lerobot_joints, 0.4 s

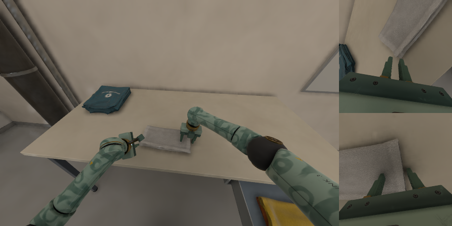R joints 72 5 -81 47 99 -89 67, 570 -44 837, 0 12 -99, 0 -99 -12, 60. L joints 9 27 -19 122 35 -88 -17, 484 233 888, 68 -4 -73, -70 -30 -64, 18. Torso joints 355. Base. Head 7 40. Camera 144 10 1401, 76 9 -64, 12 -99 0
{"right_j1.pos": 71.9, "right_j2.pos": 4.6, "right_j3.pos": -80.8, "right_j4.pos": 46.9, "right_j5.pos": 98.7, "right_j6.pos": -88.5, "right_j7.pos": 67.3, "right_grip.pos": 54, "left_j1.pos": 9.0, "left_j2.pos": 27.0, "left_j3.pos": -19.1, "left_j4.pos": 121.6, "left_j5.pos": 34.8, "left_j6.pos": -87.6, "left_j7.pos": -17.1, "left_grip.pos": 16, "t1.pos": 355.1, "forward.pos": 0.0, "left.pos": 0.0, "turn_left.pos": 0.0, "pan.pos": 7.0, "tilt.pos": 40.0}

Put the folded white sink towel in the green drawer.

{"right_j1.pos": 71.8, "right_j2.pos": 4.1, "right_j3.pos": -80.9, "right_j4.pos": 46.1, "right_j5.pos": 98.5, "right_j6.pos": -88.4, "right_j7.pos": 67.0, "right_grip.pos": 54, "left_j1.pos": 9.8, "left_j2.pos": 26.5, "left_j3.pos": -18.3, "left_j4.pos": 121.2, "left_j5.pos": 37.2, "left_j6.pos": -89.7, "left_j7.pos": -16.2, "left_grip.pos": 16, "t1.pos": 354.9, "forward.pos": 0.0, "left.pos": 0.1, "turn_left.pos": 0.0, "pan.pos": 7.1, "tilt.pos": 40.0}
